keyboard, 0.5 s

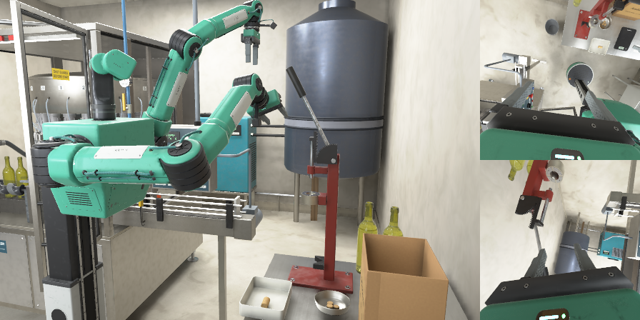R 125 70 1273, 49 48 72, -86 38 34, 57. L 51 -152 1615, 0 100 0, -28 0 -96, 110. Camera 714, 0 17 99, 100 0 0

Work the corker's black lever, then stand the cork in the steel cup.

R> a17 f107 s46 k2 q1 j7 L> a1 s1
